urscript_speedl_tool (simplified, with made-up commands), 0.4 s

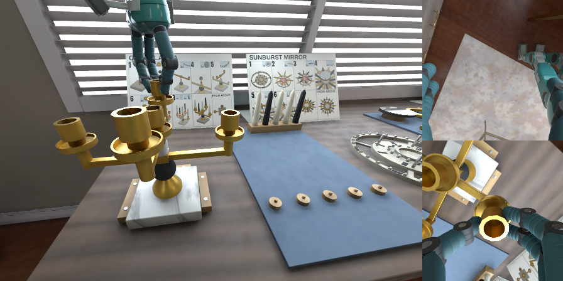R -103 59 323, 0 100 0, -71 0 70, 21, tips 0 -20 144, 12 19 146, -12 18 146. L -452 -121 -257, 0 100 0, 83 0 56, 126, tips 0 75 145, 12 -74 147, -12 -74 147. Base. Head -34 30. Camera 276, 0 50 87, 100 0 0

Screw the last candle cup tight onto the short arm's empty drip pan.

right: speedl(in_tool([0.002, 0.000, -0.001, 0.00, 0.00, 2.07]), a=5)
right: rq_move(243)
right: set_thumb([0.000, 0.003, -0.002])
right: set_index([0.000, -0.002, -0.001])
right: set_middle([0.000, -0.003, -0.001])
left: speedl(in_tool([0.000, 0.000, 0.000, 0.00, 0.00, 0.00]), a=5)
left: rq_move(0)
left: set_thumb([0.000, 0.000, 0.000])
left: set_index([0.000, 0.000, 0.000])
left: set_middle([0.000, 0.000, 0.000])
set_base([0.000, 0.000, 0.000])
set_head([0.00, 0.00])
